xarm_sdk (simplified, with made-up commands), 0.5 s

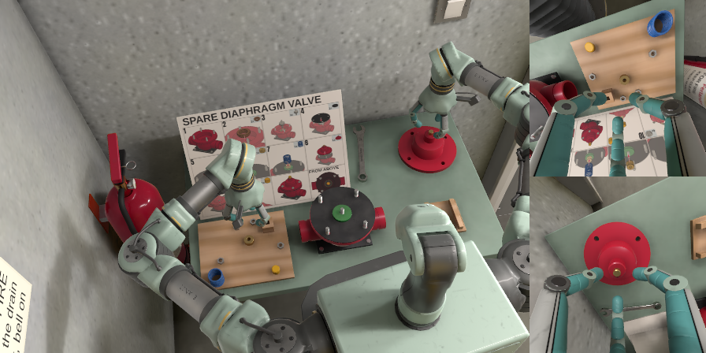R 602 -375 117, 0 0 -100, -49 87 0, 49, tips 0 -32 146, 28 17 146, -28 16 146. L 483 181 142, -1 0 -100, -9 100 0, 39, tips 0 27 147, 24 -13 147, -24 -14 147. Camera -220 238 1307, 57 -9 -82, -29 -95 -10
right.set_servo_cartesian([602.2, -374.8, 117.1, 179.8, 0.2, -150.5])
right.set_gripper_position(294)
right.move_thumb(0.0, -32.3, 146.4)
right.move_index(28.3, 16.6, 146.2)
right.move_middle(-28.5, 16.2, 146.4)
left.set_servo_cartesian([483.1, 180.8, 142.0, -179.9, -0.5, -174.8])
left.set_gripper_position(232)
left.move_thumb(0.0, 27.3, 146.6)
left.move_index(23.6, -13.5, 146.8)
left.move_middle(-24.2, -13.6, 146.7)

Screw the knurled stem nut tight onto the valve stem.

right.set_servo_cartesian([602.3, -374.8, 116.8, 179.8, 0.2, -150.5])
right.set_gripper_position(295)
right.move_thumb(0.0, -32.4, 146.3)
right.move_index(28.3, 16.7, 146.1)
right.move_middle(-28.6, 16.2, 146.3)
left.set_servo_cartesian([487.8, 199.4, 59.8, -180.1, 0.0, -157.2])
left.set_gripper_position(237)
left.move_thumb(0.0, 27.5, 146.7)
left.move_index(24.0, -13.6, 146.9)
left.move_middle(-24.3, -14.3, 146.9)
